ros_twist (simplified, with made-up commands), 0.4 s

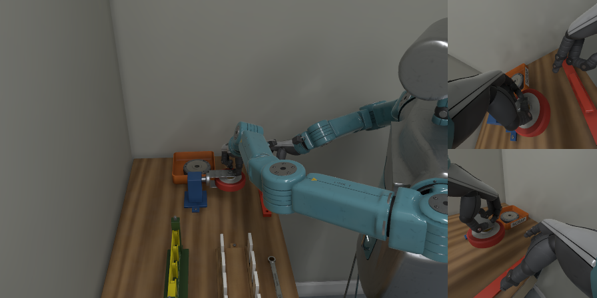R 458 -216 970, 35 48 -80, 77 -64 -4, 72, tips 15 -12 123, 15 106 123, 6 43 74. L 552 -158 984, 0 0 -100, -74 67 0, 4, tips 17 -33 106, 18 -61 108, 6 -43 74. Base. Camera 245 847 1745, 27 -80 -54, -95 -32 0

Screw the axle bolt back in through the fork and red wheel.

right_twist: {linear: {x: 0.000, y: 0.000, z: 0.000}, angular: {x: 0.00, y: 0.00, z: 0.00}}
right_gripper: {position: 0.072}
right_thumb: {thumb_x: 0.000, thumb_y: 0.000, thumb_z: 0.000}
right_index: {index_x: 0.000, index_y: 0.000, index_z: 0.000}
right_middle: {middle_x: 0.000, middle_y: 0.000, middle_z: 0.000}
left_twist: {linear: {x: 0.028, y: 0.023, z: 0.000}, angular: {x: 0.00, y: 0.00, z: 0.00}}
left_gripper: {position: 0.004}
left_thumb: {thumb_x: 0.000, thumb_y: 0.000, thumb_z: 0.000}
left_index: {index_x: 0.000, index_y: 0.000, index_z: 0.000}
left_middle: {middle_x: 0.000, middle_y: 0.000, middle_z: 0.000}
cmd_vel: {linear: {x: -0.001, y: 0.000}, angular: {z: -0.002}}
